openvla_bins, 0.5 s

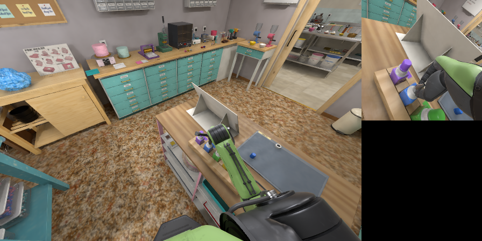R 171 115 688, 0 69 72, 35 -67 65, 5, tips 15 33 124, 16 60 126, 7 44 66, -10 41 59. Base. Head -17 46. Camera 709, 0 -70 -72

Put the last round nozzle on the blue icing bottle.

128 133 134 128 127 127 0 128 128 128 128 128 128 128 128 128 128 128 128 128 128 128 128 128
